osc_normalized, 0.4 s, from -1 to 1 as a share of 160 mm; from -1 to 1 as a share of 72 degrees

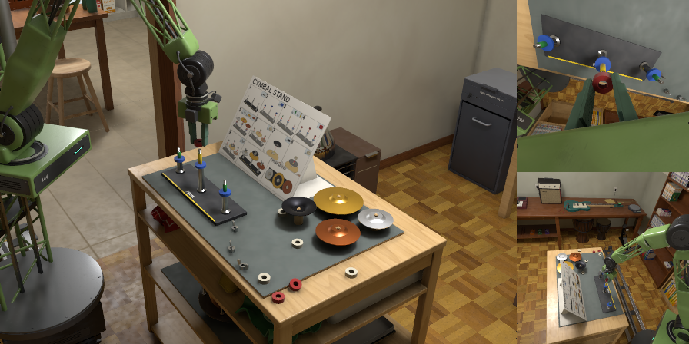R 677 50 951, 0 0 -100, 99 -16 0, 29. Base. Camera 1316 -1473 1805, -25 83 -50, 96 29 0

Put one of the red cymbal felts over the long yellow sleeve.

[0.000, 0.000, -0.019, 0.000, 0.000, 0.000, 0.63, 0.000, 0.000, 0.000]
